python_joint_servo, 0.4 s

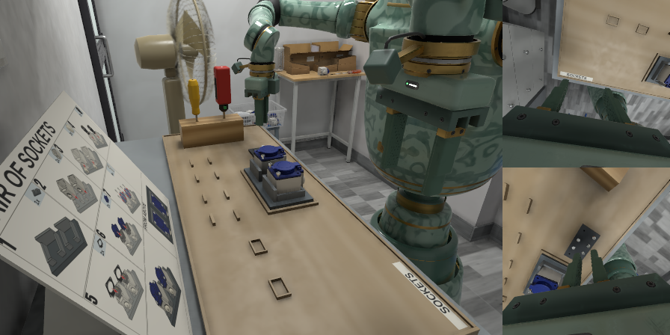R joints 108 49 -107 122 -118 93 -93, 414 -198 951, 1 1 -100, -69 -73 -1, 18. L joints 103 72 -82 118 142 -125 91, 409 340 1051, 0 -1 -100, 1 -100 1, 62. Torso joints 308. Base. Camera 699 623 1236, -26 -86 -44, -95 30 -2
right.servo_j([1.887, 0.852, -1.870, 2.122, -2.052, 1.620, -1.615])
right.gripper.move(0.018)
left.servo_j([1.802, 1.256, -1.428, 2.062, 2.474, -2.175, 1.590])
left.gripper.move(0.062)
torso.move(0.308)
base.move(0.000, 0.000, 0.000)

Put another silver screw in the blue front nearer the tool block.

right.servo_j([1.785, 0.906, -1.933, 2.120, -2.145, 1.525, -1.604])
left.servo_j([1.803, 1.256, -1.429, 2.063, 2.475, -2.176, 1.592])
